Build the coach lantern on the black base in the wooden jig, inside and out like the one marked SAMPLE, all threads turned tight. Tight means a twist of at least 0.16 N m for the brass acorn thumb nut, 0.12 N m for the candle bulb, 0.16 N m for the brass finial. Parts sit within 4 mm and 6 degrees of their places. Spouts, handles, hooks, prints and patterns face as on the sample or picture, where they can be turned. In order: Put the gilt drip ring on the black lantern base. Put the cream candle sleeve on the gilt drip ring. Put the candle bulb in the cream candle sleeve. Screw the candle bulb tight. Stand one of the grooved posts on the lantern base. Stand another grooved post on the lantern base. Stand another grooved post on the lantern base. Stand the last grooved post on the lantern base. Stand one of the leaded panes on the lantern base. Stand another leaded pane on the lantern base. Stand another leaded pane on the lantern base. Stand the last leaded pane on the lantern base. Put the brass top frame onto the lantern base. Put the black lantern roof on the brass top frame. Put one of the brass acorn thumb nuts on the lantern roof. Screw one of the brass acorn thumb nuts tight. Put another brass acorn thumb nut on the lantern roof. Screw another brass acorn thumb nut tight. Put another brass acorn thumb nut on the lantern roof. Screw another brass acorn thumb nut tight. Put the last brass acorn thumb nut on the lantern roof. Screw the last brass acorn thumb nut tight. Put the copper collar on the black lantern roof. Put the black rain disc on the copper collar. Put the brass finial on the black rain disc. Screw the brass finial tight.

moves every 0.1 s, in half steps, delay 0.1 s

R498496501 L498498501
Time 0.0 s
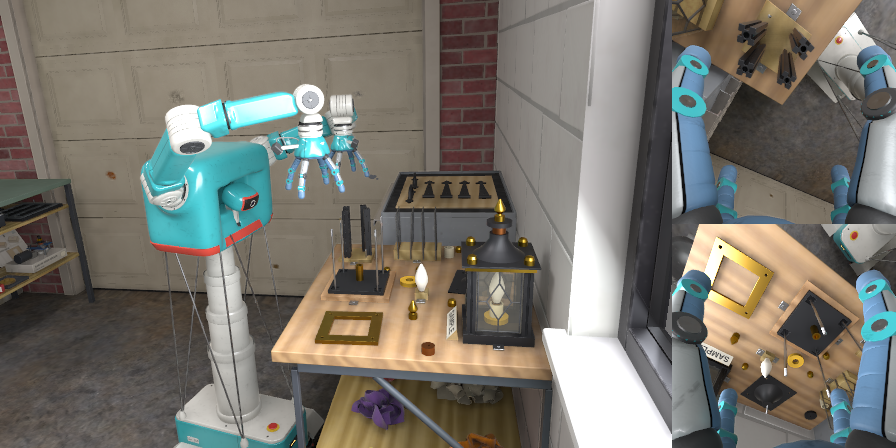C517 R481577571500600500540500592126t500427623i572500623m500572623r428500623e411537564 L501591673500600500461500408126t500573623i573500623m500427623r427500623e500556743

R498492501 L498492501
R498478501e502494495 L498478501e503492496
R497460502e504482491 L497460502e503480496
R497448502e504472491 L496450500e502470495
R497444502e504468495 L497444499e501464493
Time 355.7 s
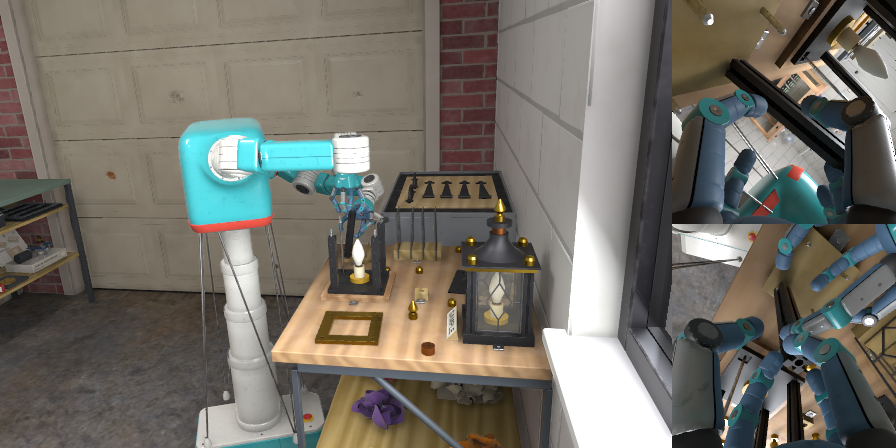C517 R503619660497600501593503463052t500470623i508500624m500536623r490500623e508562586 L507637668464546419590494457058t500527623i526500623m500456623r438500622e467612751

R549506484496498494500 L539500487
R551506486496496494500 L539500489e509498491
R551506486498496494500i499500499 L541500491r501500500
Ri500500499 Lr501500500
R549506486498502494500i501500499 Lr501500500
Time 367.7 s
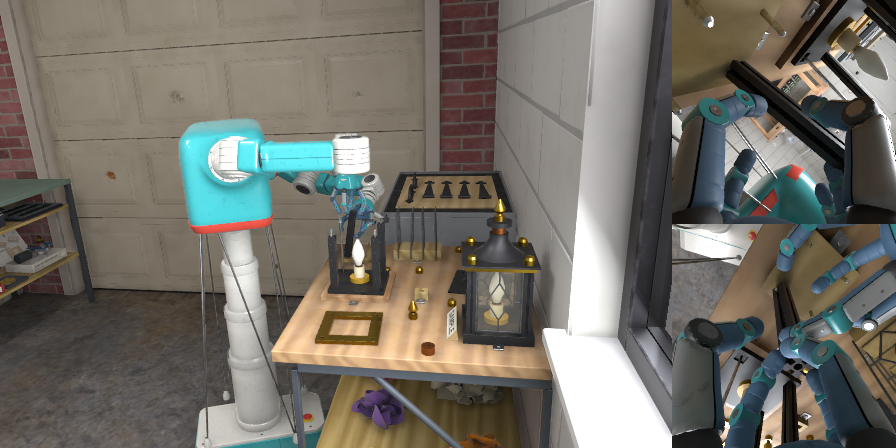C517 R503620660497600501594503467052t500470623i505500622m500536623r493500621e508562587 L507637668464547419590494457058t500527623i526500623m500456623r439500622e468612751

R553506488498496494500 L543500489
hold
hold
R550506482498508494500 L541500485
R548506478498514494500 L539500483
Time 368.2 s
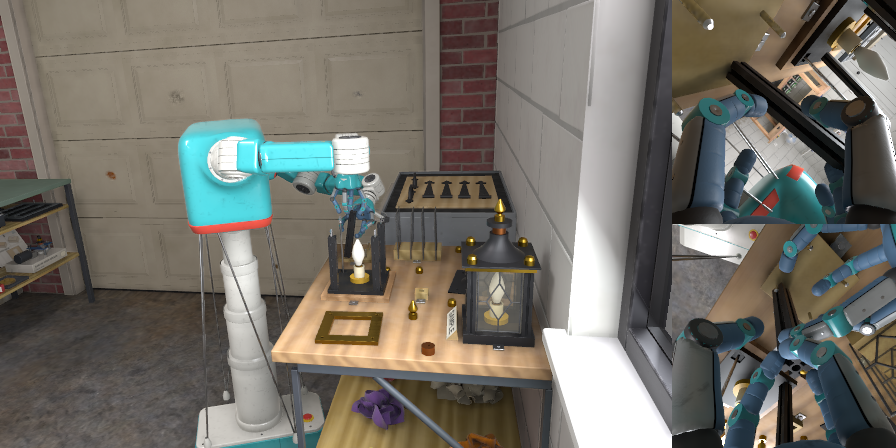C517 R503619660497600501595503470052t500470623i504500622m500536623r492500622e508562587 L507637668464547419590494456058t500527623i526500623m500456623r438500622e468612751

R518506495500498502500 L516506495500500502500r501500500
hold
Lr501500500
hold
L514500495505492508500
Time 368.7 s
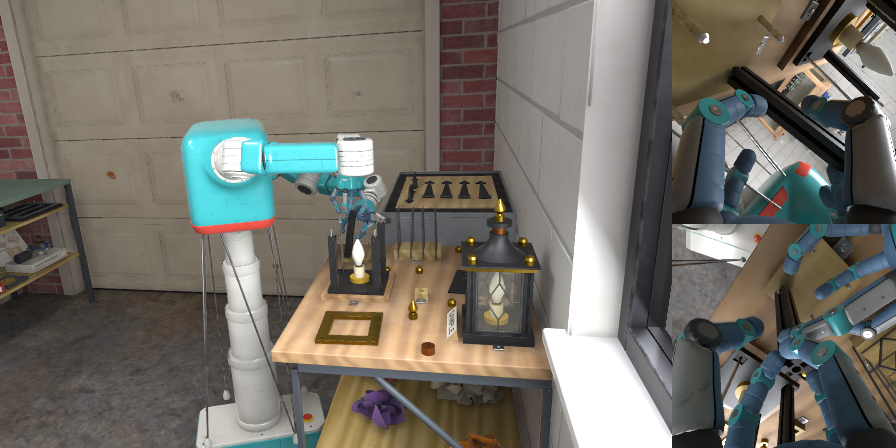C517 R503620660495600501595505469052t500470623i505500622m500536623r492500621e509562588 L507638668463547420588491453058t500527623i526500623m500456623r435500622e468612751

R519504493500500498500 L514500495
R512504497 L508498499r502500500
R506504498 L502498500
R500504502 L496500504r501500500
R496502504 L490500505
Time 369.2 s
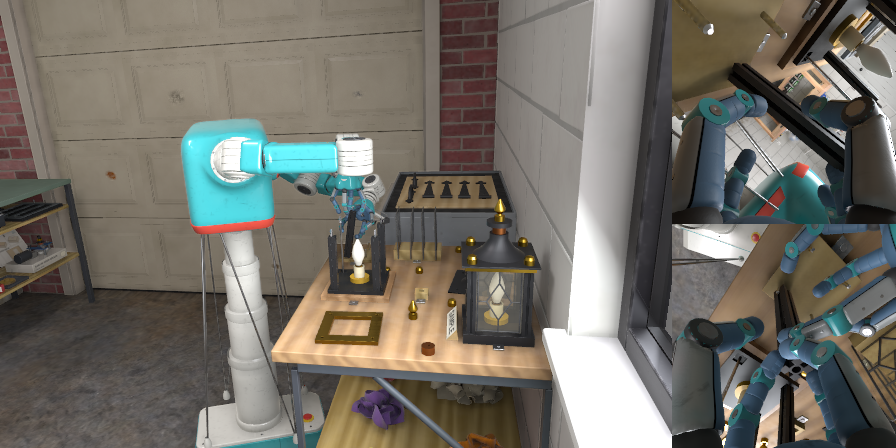C517 R503620660496600501595505469052t500470623i504500622m500536623r492500621e508562588 L507638668463547420589493455058t500527623i526500623m500456623r436500622e467613752

R494502502 L492498503
hold
hold
R498498500
hold
R496494500498506496500 L494494502504492506500
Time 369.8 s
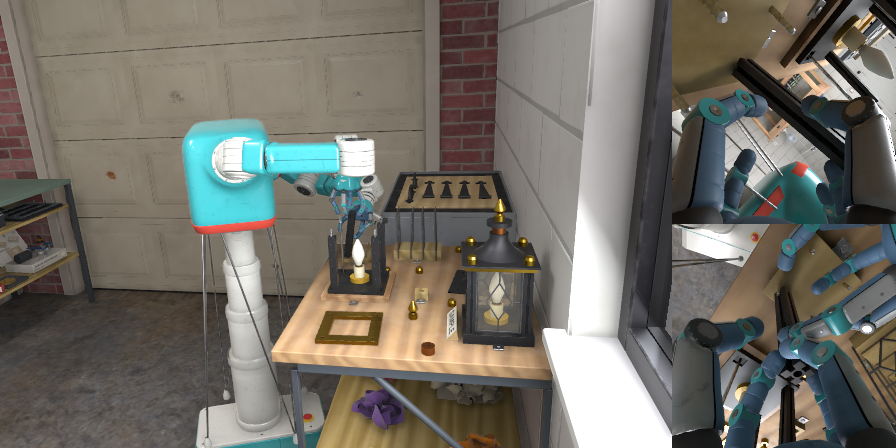C517 R502621661496600501595504469052t500470623i505500622m500536623r493500621e509563588 L506638669464547420590495456058t500527623i526500623m500456623r439500622e466614754

R494492500499512492500 L488494501505486510500
R494492500498510494500 L490494501r499500500
hold
L498498500
hold
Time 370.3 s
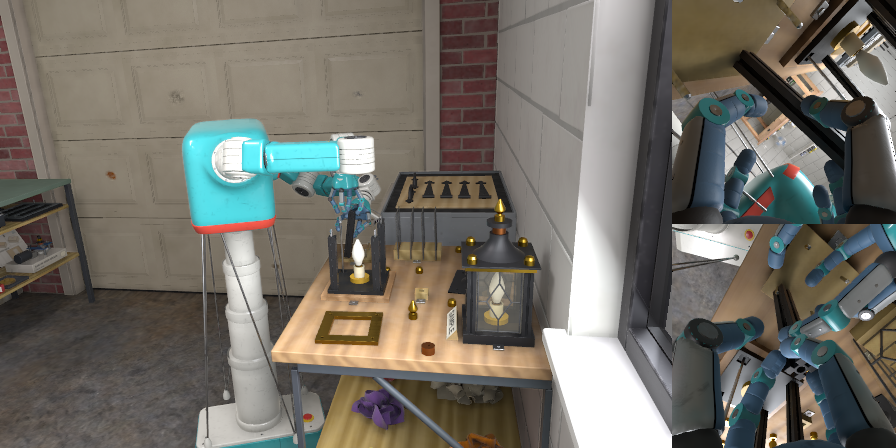C517 R502619661500600500593500463052t500470623i505500623m500536623r493500621e509561589 L504637669466547418592500462058t500527623i526500623m500456623r438500622e464615757

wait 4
L498498500
hold
R498498500
hold
R500498498 L500498498
R506498496 L506498496
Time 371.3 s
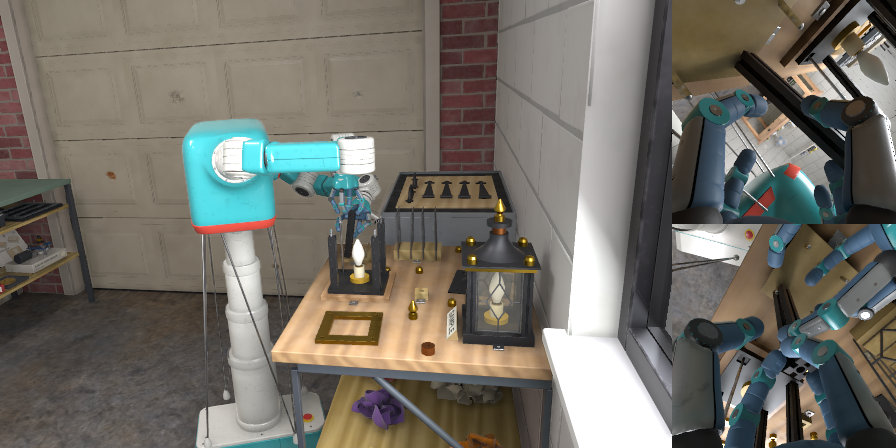C517 R502620661500600500593500463052t500470623i506500623m500536623r493500621e509561589 L504638670466547418592500462058t500527623i526500623m500456623r438500622e464615757

R510498495 L510496495
R510498495 L511496493
R515500493 L515496493r501500500
R519500491500498498500 L519498491
R523500490 L521498490502496502500
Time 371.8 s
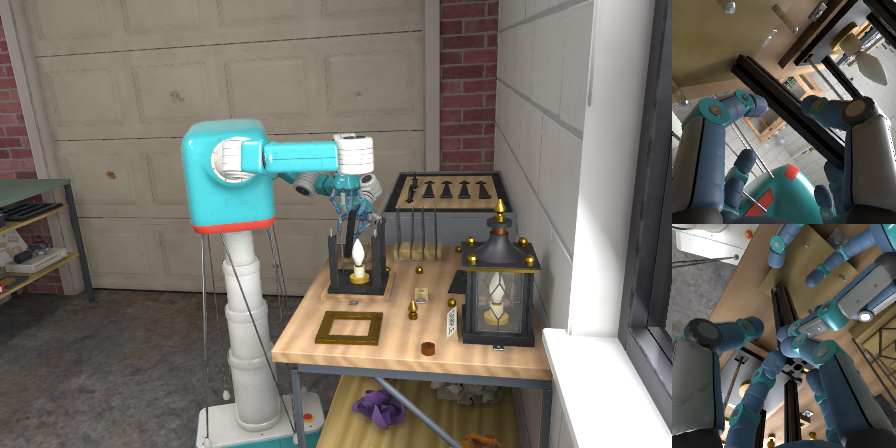C517 R503620660499600500593501464052t500470623i506500623m500536623r493500621e508562588 L506637669466547419592499460058t500527623i526500623m500456623r439500622e465614755

R527502488 L525498490
R533502486 L529498488
R537502485498502498500 L533498486
R539502483 L535498487r499500500
hold
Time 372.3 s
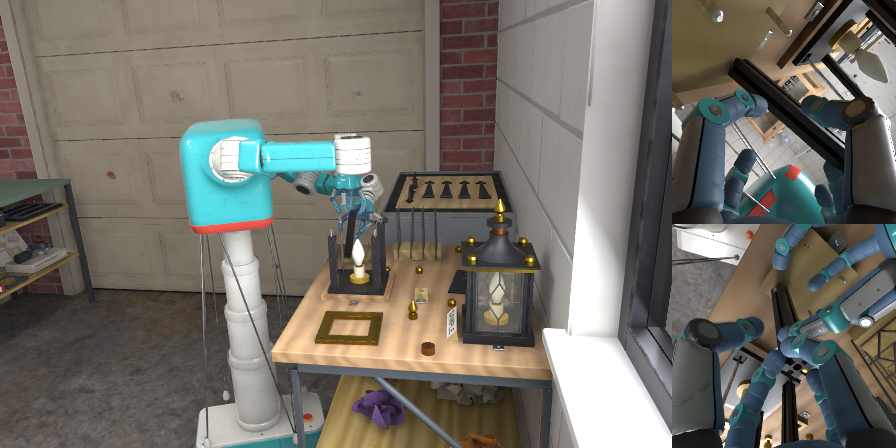C517 R503620660498600501594502466052t500470623i506500623m500536623r493500621e508562587 L506637668465547419591496458058t500527623i526500623m500456623r439500622e467613752

hold
hold
R543504487498498496500 L535500491
R547506489498494496500 L539500493
R547506489498496494500
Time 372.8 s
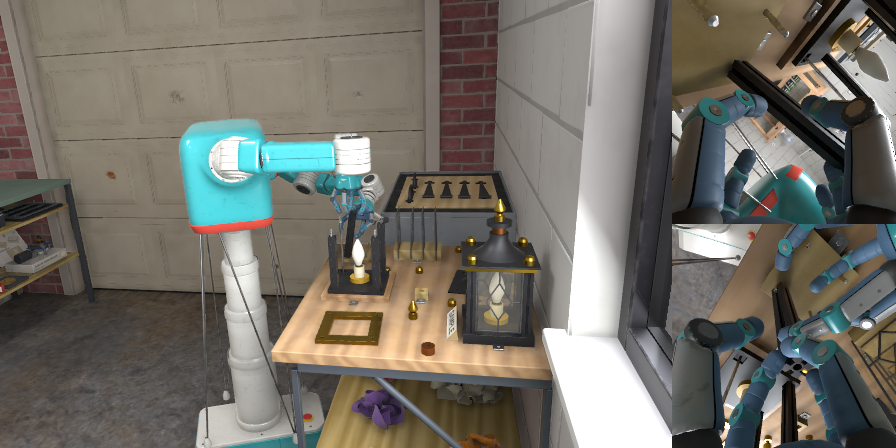C517 R503620660497600501594503467052t500470623i506500623m500536623r493500621e508562587 L507637668464547419590495457058t500527623i526500623m500456623r438500622e467612752

R547506487498502494500 Lr501500500
R544506479498512494500 L535500487
R540506473498520494500 L532500480
R540506473498516494500
R542506475496508496500
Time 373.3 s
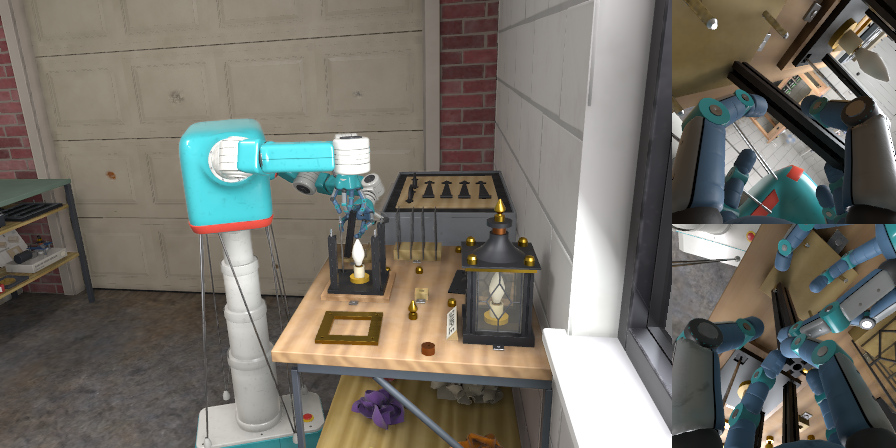C517 R503620660498600501593502463052t500470623i506500623m500536623r493500621e508562586 L507637668464547419590495457058t500527623i526500623m500456623r438500622e468612751

R545506483496496496500 L535500489
R549508492496486496500 L536500495
R547506491498490494500 L538500495
R547506489498500494500 L537500493
R544508481498512494500 L535500487
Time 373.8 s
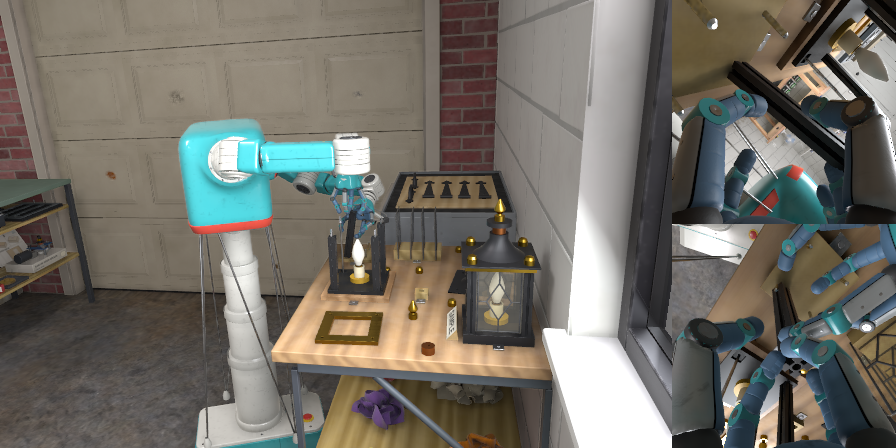C517 R503619660497600501595503469052t500470623i506500623m500536623r492500621e508562587 L507637668464547419590495457058t500527623i526500623m500456623r438500622e468612752

R540508473498522494500 L531500482
L532500480
L531500482
R545508483496494496500 L535500489
R547508491496486496500 L536500495
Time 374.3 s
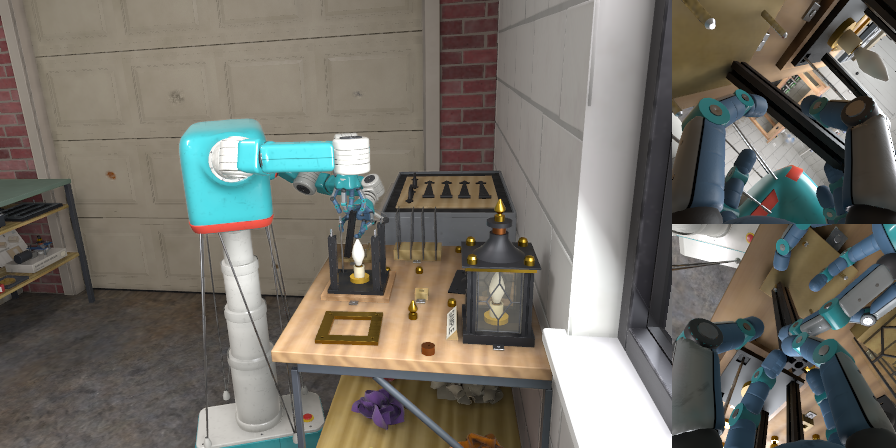C517 R503619660498600502592503462052t500470623i507500623m500536623r494500621e508562586 L507637668464547419590494457058t500527623i526500623m500456623r438500622e468612751

R547508491496490494500
R547508489498500494500
R544508481498514494500 L535500487
R540508473498522494500 L531500482
R540508473498516496500 L532500480r501500500
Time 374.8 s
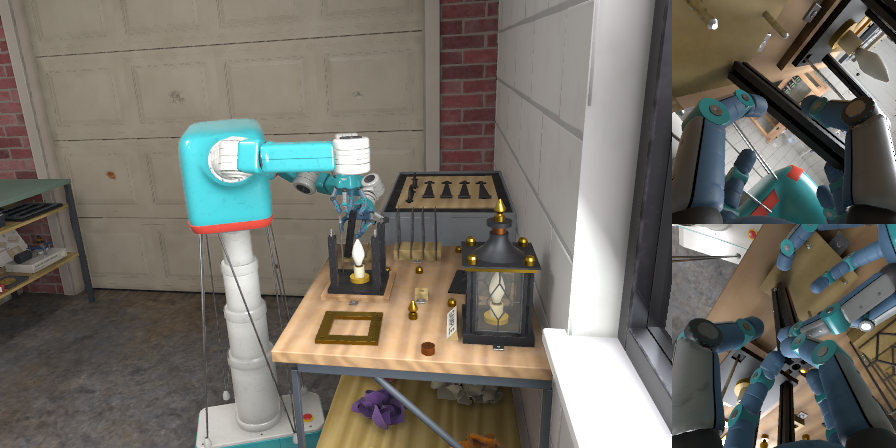C517 R503619660498600501594502466052t500470623i506500623m500536623r492500621e508562587 L507637668464547420590495457058t500527623i526500623m500456623r438500622e468612751

R540508475 L531500482r499500500
R542508479496500496500 L533500484r499500500
R543508483496496494500 L535500489r499500500
R543508485496498494500
hold
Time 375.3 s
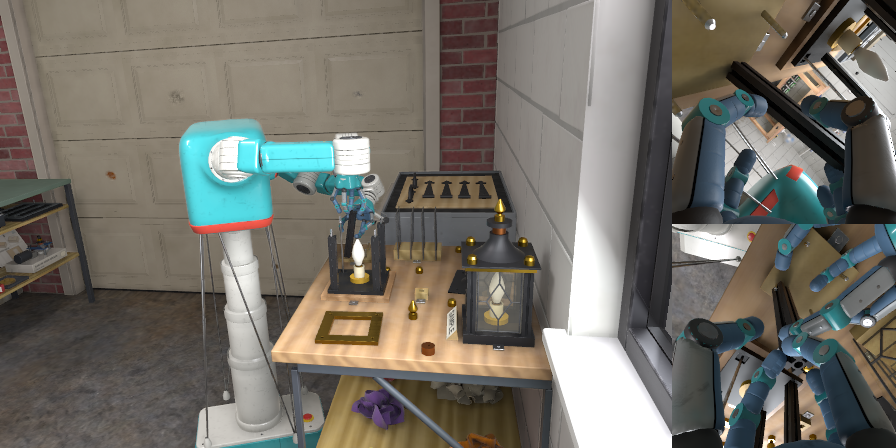C517 R503619660498600501594503465052t500470623i507500623m500536623r493500621e508562586 L507637668464547419590495457058t500527623i526500623m500456623r438500622e468612751

R543508483
hold
R543508483498502496500 L535500489
R547508487498496496500 L537500493
R547508489498494494500 L536500495
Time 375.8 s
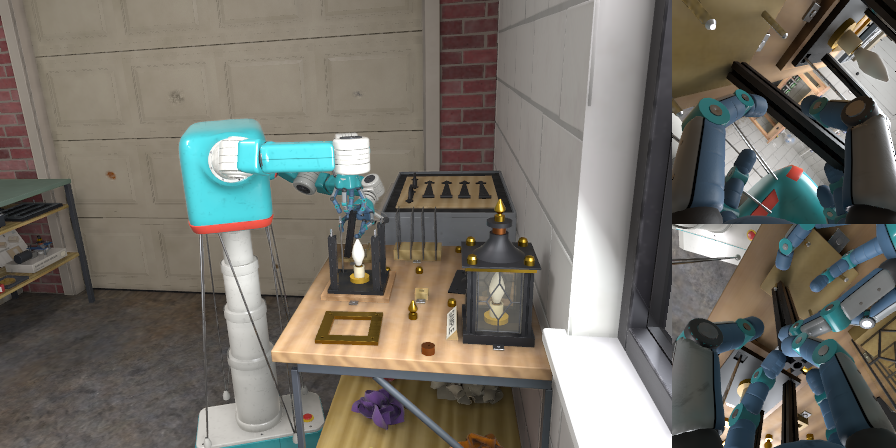C517 R503619660498600501594503466052t500470623i507500623m500536623r493500621e508562587 L507637668464547419590495457058t500527623i526500623m500456623r438500622e468612751

R546508481498508494500 L535500489
R542508475498520494500 L531500482
R546508481498508494500 L533500486
R547508489498490494500 L537500493
R546508481496500496500 L535500489
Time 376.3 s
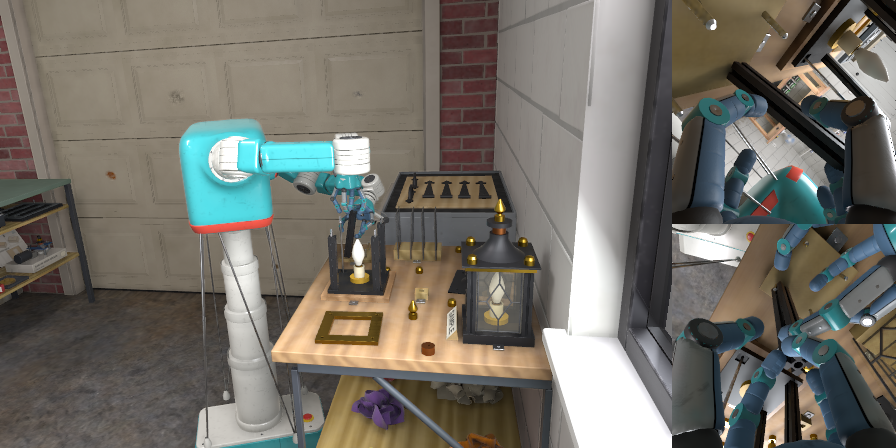C517 R503619660498600501593503464052t500470623i506500623m500536623r493500621e508562586 L507637668464547419590495457058t500527623i526500623m500456623r438500622e468612751

R542508475496518496500 L531500482
R546508481498508494500 L535500489
R547508489498490494500 L537500493
R544508481498500494500 L535498489
R542508475498518494500 L531500482
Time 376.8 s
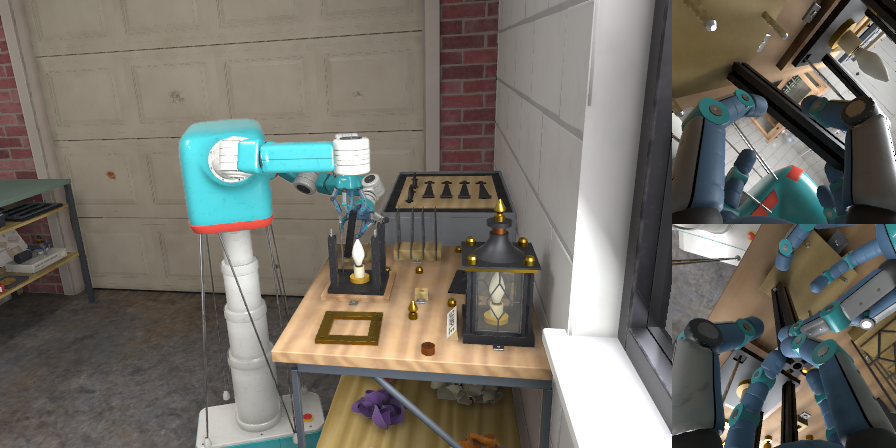C517 R503619660498600501595503468052t500470623i506500623m500536623r493500621e508563587 L507637668464547419590495457058t500527623i526500623m500456623r438500622e468612751

R544508481496506496500 L533500488
R547508489496490496500 L536500495
R545508483498502494500 L535500489
R542508475498518494500e497488484 L531500482
R544508481496506496500e499490492 L533500488e503498490
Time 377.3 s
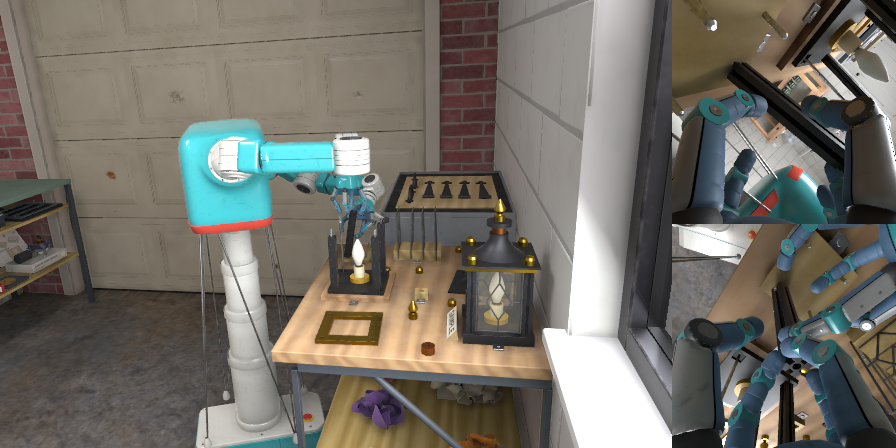C517 R503619660498600501594503466052t500470623i506500623m500536623r493500621e508563587 L507637668464547419590495457058t500527623i526500623m500456623r438500622e468612752

R547508489496490496500 L536498495
R544508481498500494500 L533498488
R540508475498516494500 L531500482
R543508483498506494500 L533500488
R547508489498490494500 L536500495
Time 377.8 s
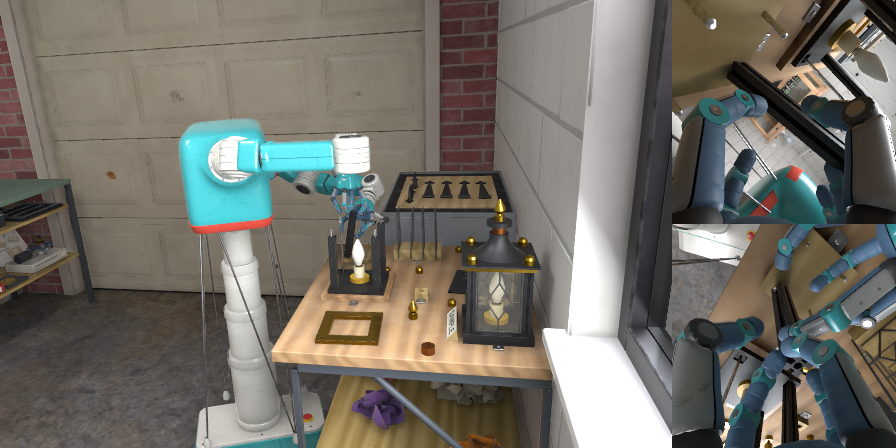C517 R503619660498600501593503464052t500470623i506500623m500536623r494500621e508562586 L507637668464547419590495457058t500527623i526500623m500456623r438500622e468612751

R543508483496502494500 L535500489
R540508475496520496500 L531500482
R542506477498512496500 L531500484
R544508481498498496500 L533500488
R543508483
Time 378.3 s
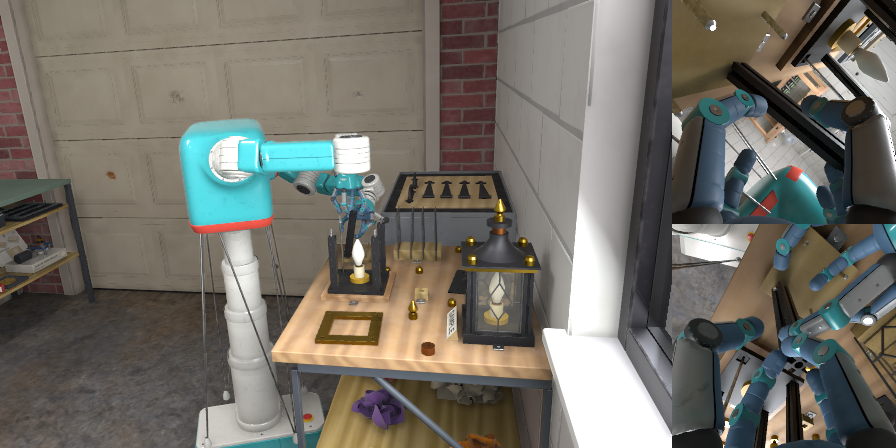C517 R503619659497600501593503463052t500470623i507500623m500536623r494500621e508562586 L507637668464547419590495457058t500527623i526500623m500456623r438500622e468612751

R543508483496502494500
hold
hold
R549506488498496494500 L537500493
R551506490498492494500 L539500493
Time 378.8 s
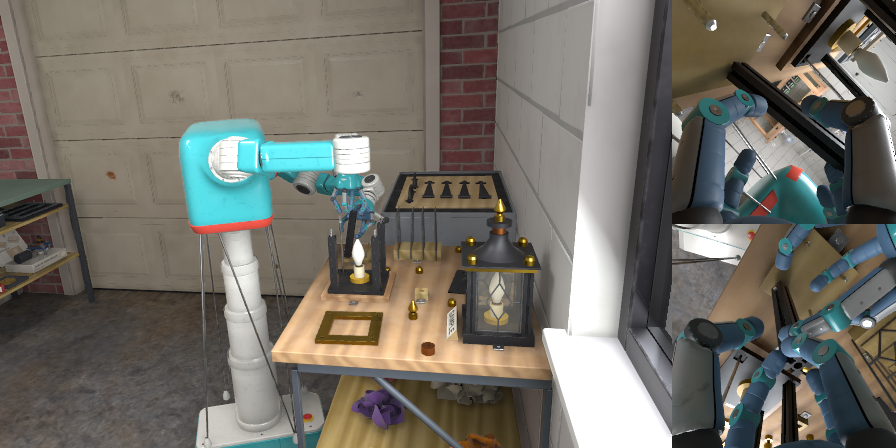C517 R504619660498600501594503466052t500470623i506500623m500536623r494500621e508562586 L507637668464547419590495457058t500527623i526500623m500456623r438500622e468612751

R548506481498508494500 L537500487
R544508471498524494500 L534500480
R548506479498508494500 L535500487
R551508488496488494500 L539500493
R548508482496500494500 L535500489
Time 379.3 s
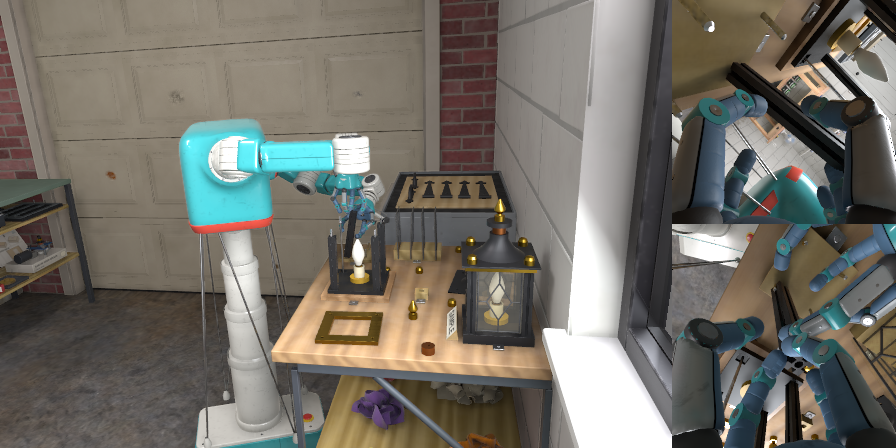C517 R504619659498600502593503464052t500470623i507500623m500536623r494500621e508562586 L507637668464547419590494457058t500527623i526500623m500456623r438500622e468612751

R544508473498520494500 L533500482
R548506481498508496500 L535500489
R551508490496488494500 L539500493
R548508482496500494500 L535500489
R544508473498520494500 L533500482
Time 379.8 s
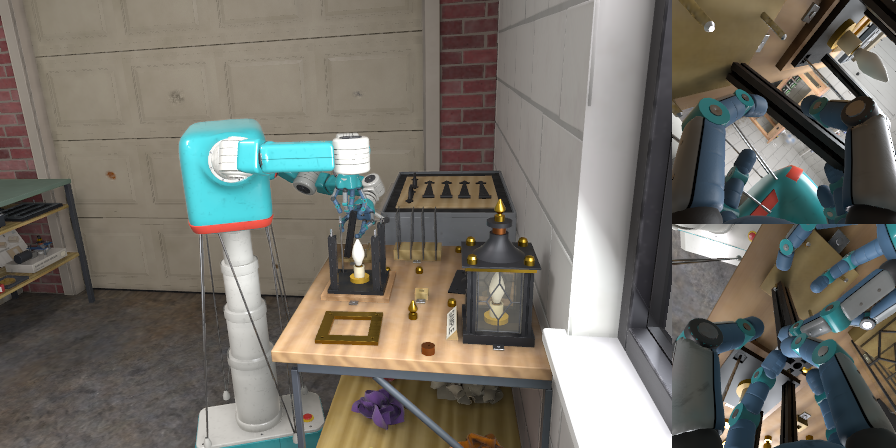C517 R504619660497600501595503468052t500470623i506500623m500536623r493500621e508562587 L507637668464547420590495457058t500527623i526500623m500456623r438500622e468612751

R548506481498508494500 L535500487
R549508488496488494500 L537500493
R548506482496500494500 L535500489
R544506473498520494500 L533500482
R546506481498508494500 L535500489
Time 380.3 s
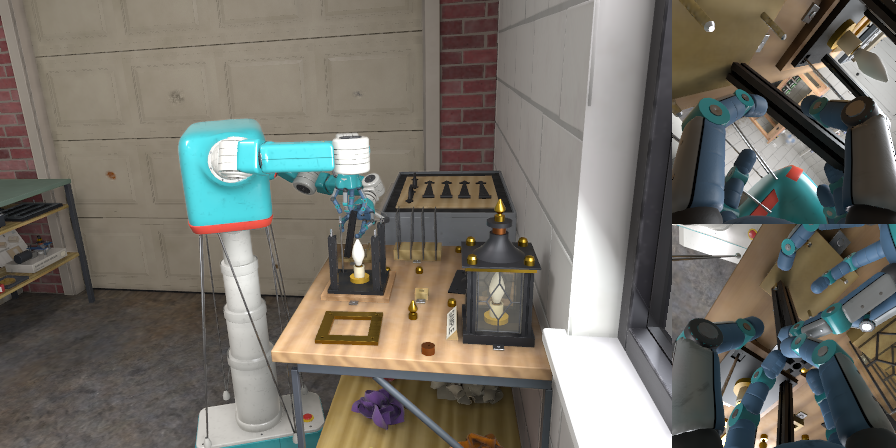C517 R504619660497600501594503467052t500470623i506500623m500536623r493500621e508562587 L507637668464547419590495457058t500527623i526500623m500456623r438500622e468612751

R549508490496488494500 L536500495
R548508482496500494500 L535500489
R544506473498520494500 L533500482
R546506481498508494500 L535500489
R549508490498488494500 L536500495
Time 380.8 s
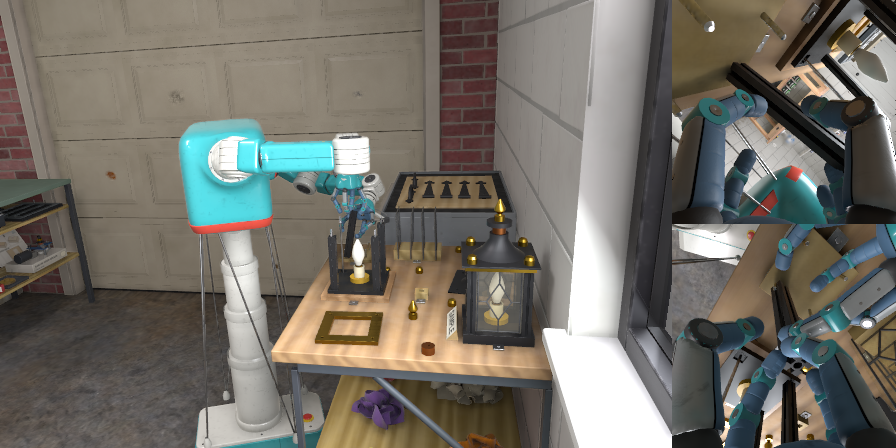C517 R504619659498600501593503463052t500470623i507500623m500536623r494500621e508562586 L507637668464547419590495457058t500527623i526500623m500456623r438500622e468612751

R546508481496500494500 L535500489
R542506473496520494500 L533500482
R546506481498508496500 L535500489
R549508490498488496500 L536500495
R546508481496500494500 L535500489
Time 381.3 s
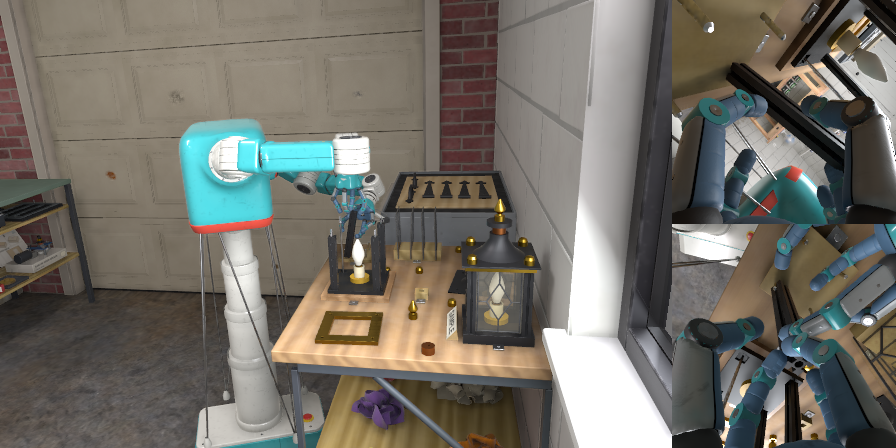C517 R504619659497600501593503464052t500470623i506500623m500536623r494500621e508562586 L507637668464547419590495457058t500527623i526500623m500456623r438500622e468612751

R542508473496520494500 L531500482
R546506481498508494500 L535500489
R549508490498488494500 L536500495
R546508481496500494500 L535500489
R542508473496522494500 L531500482
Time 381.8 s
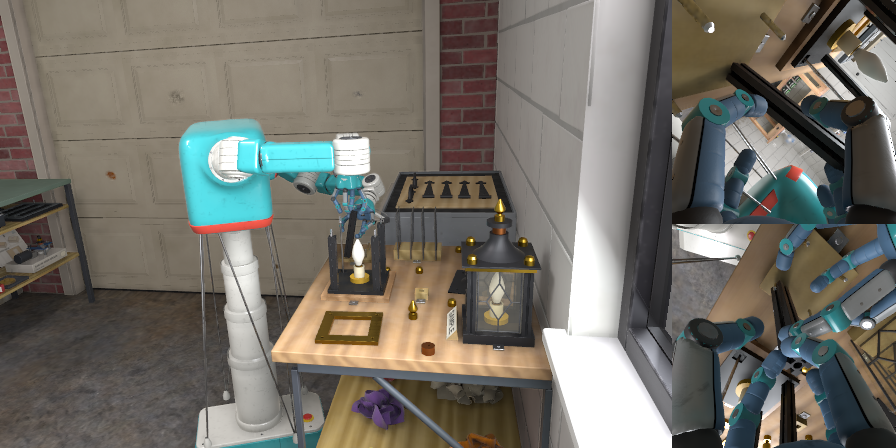C517 R504619660497600501595503468052t500470623i506500623m500536623r493500621e508562587 L507637668464547420590495457058t500527623i526500623m500456623r438500622e468612751

R544506477498516494500
R546508481498500496500 L533500486
R545508483496496496500 L535500489
R546508481496500494500
hold
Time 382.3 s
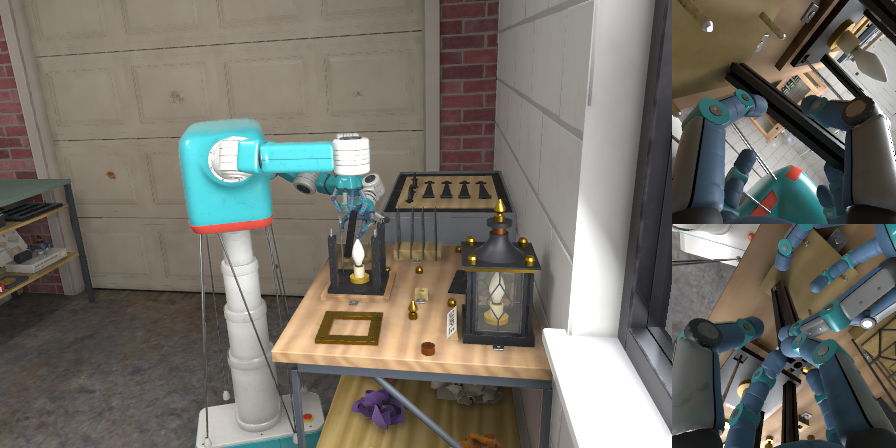C517 R504619659497600501594503465052t500470623i506500623m500536623r494500621e508562586 L507637668464547419590495457058t500527623i526500623m500456623r438500622e468612751

hold
R549506488498496494500 L537500493
R551506490498492494500 L538500495
R548508480496508494500 L537500487
R544508471496524494500 L534500480
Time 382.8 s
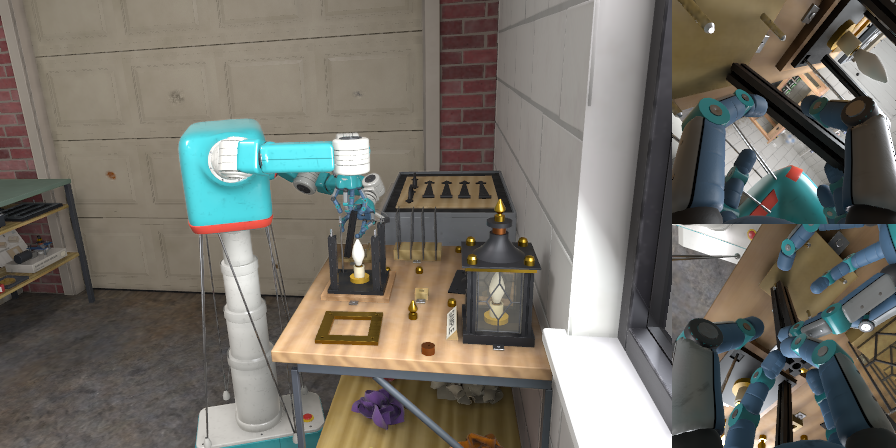C517 R504619660497600501595503470052t500470623i506500623m500536623r493500621e508562587 L508637668464548420590495457058t500527623i526500623m500456623r438500622e468611751

R548508479498508494500 L535500487
R549508488498488494500 L539500493
R548508482496500494500 L535500489
R544508473496520496500 L533500482
R548508481498508496500 L535502487
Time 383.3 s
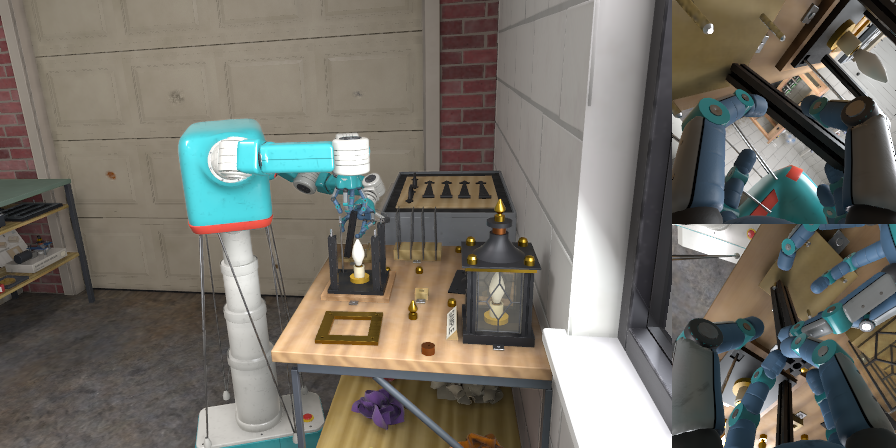C517 R504619659498600501594502467052t500470623i506500623m500536623r493500621e508562586 L508637668464547420590494457058t500527623i526500623m500456623r438500622e468611751

R549508488498488494500e500494500 L539500493
R546506481496500494500e500490498 L535500489
R544506473496520494500 L533500482
R546506481498508494500 L535500487
R549508488498488494500 L537498493
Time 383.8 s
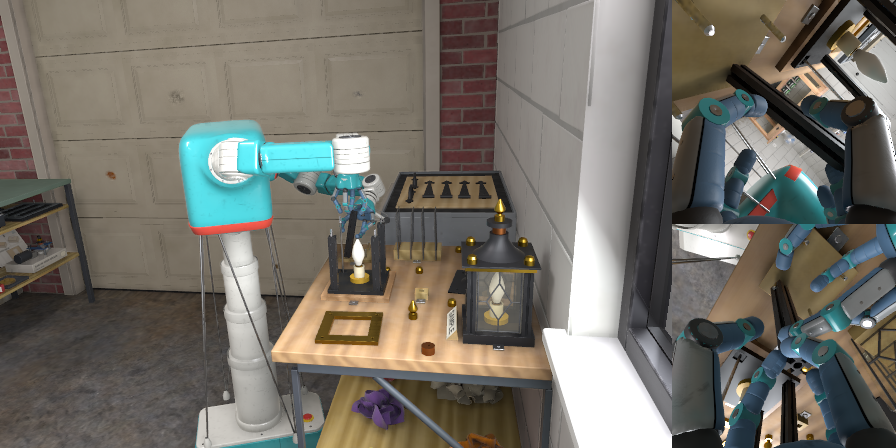C517 R504619659497600501593503464052t500470623i506500623m500536623r494500621e508562586 L508638668464547419590495457058t500527623i526500623m500456623r437500622e468612751

R546506481498500494500 L535500489
R544506473496520494500 L533502482
R546506481496508494500 L535500487
R549508490498488494500 L537500493
R546508481498502494500 L535500489
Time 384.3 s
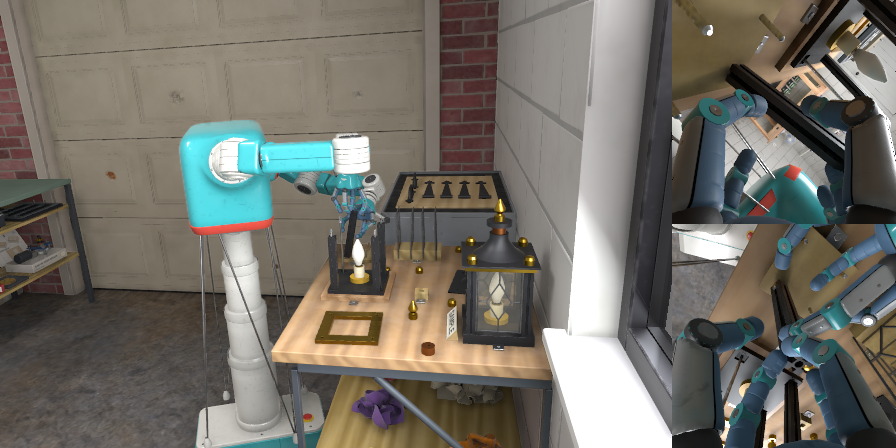C517 R504619659498600501593502464052t500470623i506500623m500536623r494500621e508562586 L508637668464547419590494457058t500527623i526500623m500456623r437500622e469612751

R542508473498520494500 L531500482
R546508481496506496500 L535500489
R549508490496488496500 L537500493
R546508481496502494500 L535500489
R542508473498520494500 L531500482
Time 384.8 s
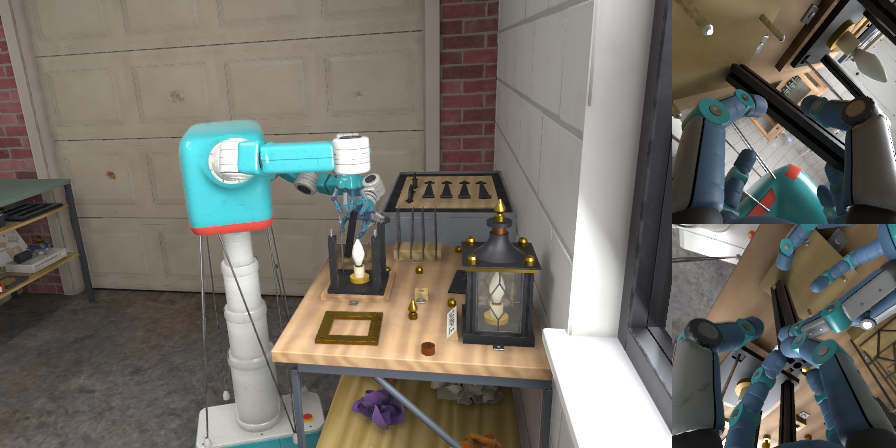C517 R504619659497600501595503468052t500470623i506500623m500536623r493500621e508562587 L508637668464547419590495457058t500527623i526500623m500456623r438500622e469612751

R546508481498508494500 L535500489
R549508490496488494500 L536500495
R546506481496500494500 L535500489
R542506473498520494500 L531502482
R546506481498508496500 L535502489
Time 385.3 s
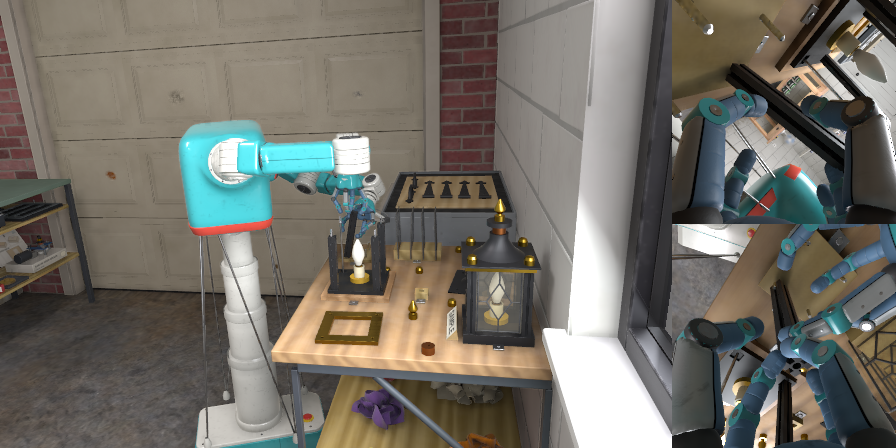C517 R504619659498600501594502467052t500470623i506500623m500536623r494500621e508562587 L508637668464547419590495457058t500527623i526500623m500456623r438500622e469612751

R549508490496488496500 L536500495
R546508481496500494500 L535500489
R542508473498522494500 L532500480e501492484
R542508475498516494500 L531500484
R544508481496498494500 L533500486
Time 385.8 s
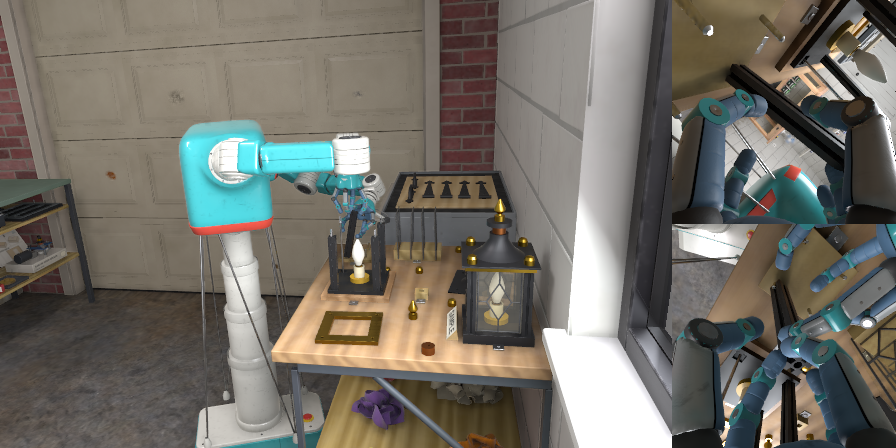C517 R504619659497600501593503463052t500470623i506500623m500536623r494500621e508562586 L508637668464547419590495457058t500527623i526500623m500456623r437500622e468612751

R545508483 L535502489
hold
hold
R549508488498496494500 L537500493
R551508490498492494500 L539500493
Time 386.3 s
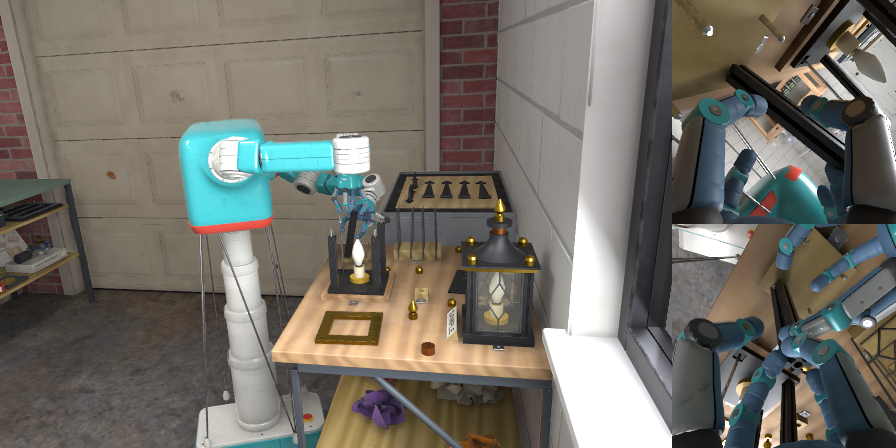C517 R504619659498600501594503466052t500470623i506500623m500536623r494500621e508562586 L508637668464547419590495457058t500527623i526500623m500456623r437500622e468612750

R548508480498508494500 L537500487
R544508471498524494500 L534500480
R548508479498508494500 L535500487
R551508490496488494500 L539500493
R548508482496500494500 L537500487
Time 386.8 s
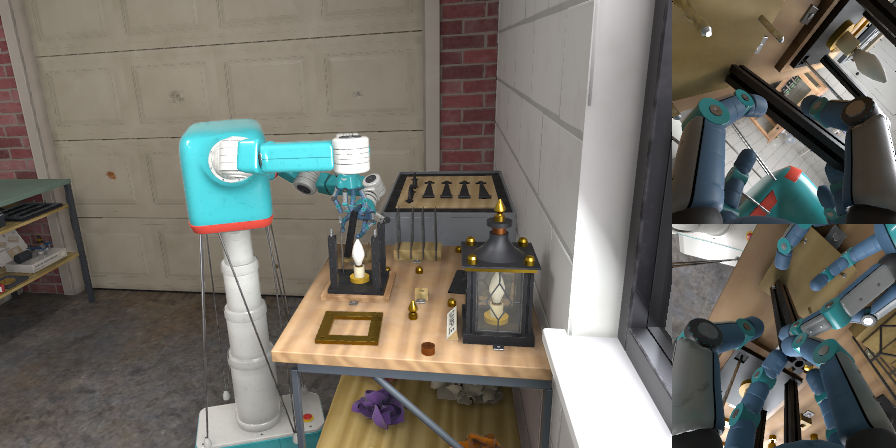C517 R504619659498600501593503464052t500470623i506500623m500536623r494500621e508562585 L508637668464547419590494457058t500527623i526500623m500456623r437500622e468612750

R517504493502506502500 L515504493500500502500
hold
hold
R517504493
hold
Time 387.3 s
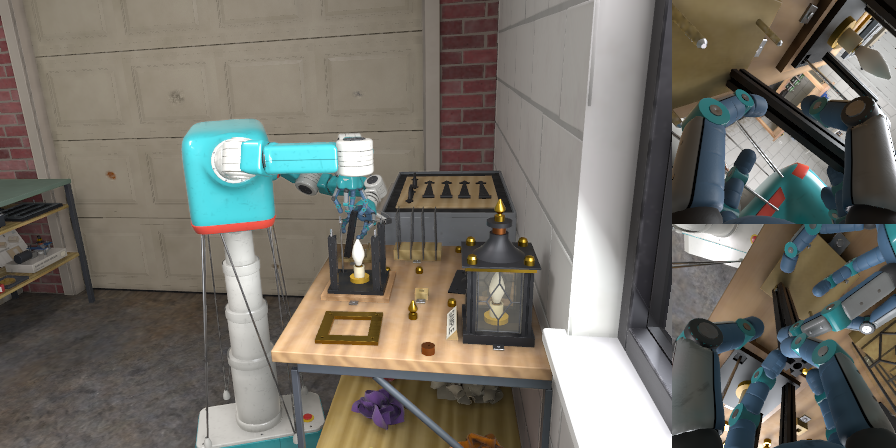C517 R504619659495600502594505466052t500470623i506500623m500536623r494500621e508562586 L508638668463547420588492454058t500527623i526500623m500456623r435500621e468612751

R515504493 L512502499
R508504495 L505506512
R502504498 L500508522r501500500
R498504502 L496508530
R494502504 L492506527
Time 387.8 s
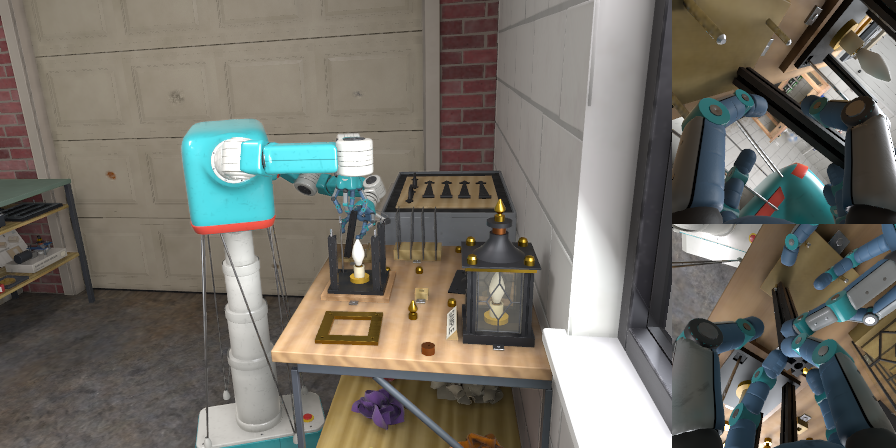C517 R504620659496600502594504466052t500470623i506500623m500536623r494500620e508562586 L508639670464547420590494456058t500527623i526500623m500456623r435500621e467613753

L491502515r501500500
hold
hold
hold
Ri507500500m500503500r491500501
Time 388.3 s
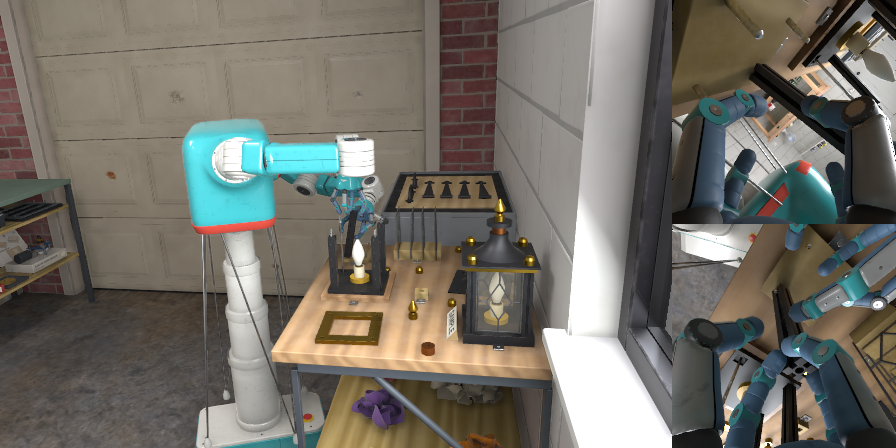C517 R503620660497600502594504466052t500470623i507500623m500536623r494500621e508562587 L507640674464547419590495457058t500527623i526500623m500456623r436500621e465614756

Rr492500500
Ri507500500r492500500
Ri507500499r490500501
Ri507500499r488500502
Ri509500500
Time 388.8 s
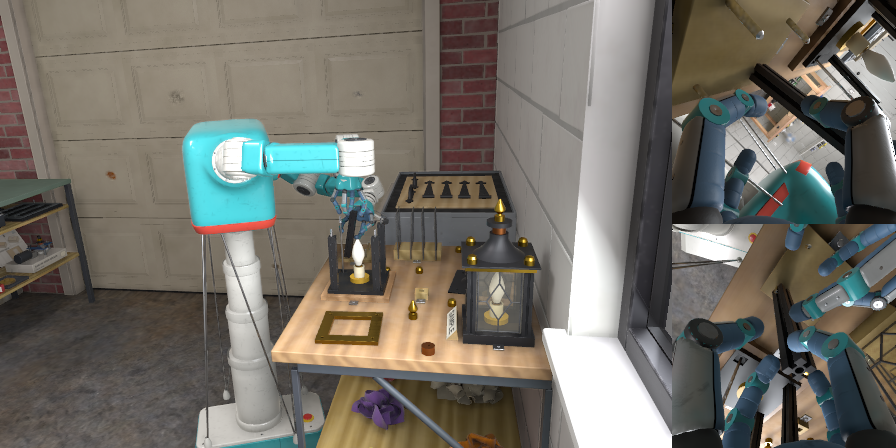C517 R503620660497600502594504466055t500470623i514500623m500539623r485500621e508562587 L507640674464547419590495457058t500527623i526500623m500456623r436500621e465614756

Ri509500501
hold
hold
hold
R506500496504502506500 L504504506502496502500
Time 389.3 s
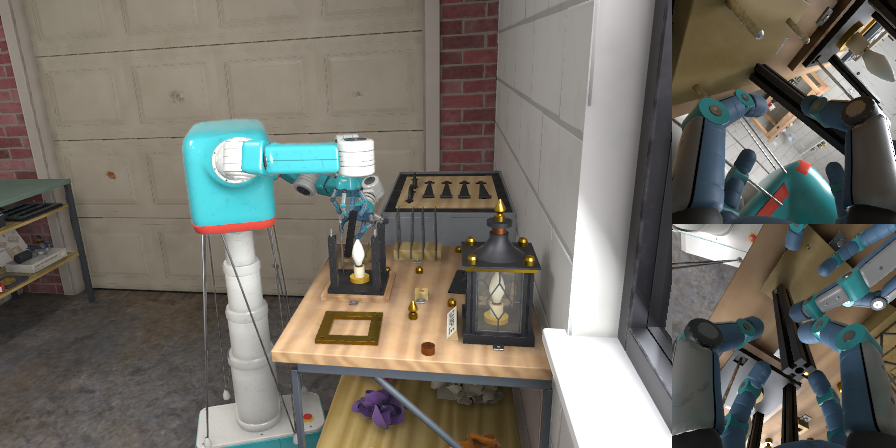C517 R503620660497600502594504466055t500470623i524500623m500539623r475500623e508562587 L507640674464547419590495457058t500527623i526500623m500456623r436500621e465614756

R513502493505506514500 L509510511504494504500
R517504491507506519500 L511514513504492506500
R516504495507506517500 L509512513502492506500
R510502497503504510500
hold
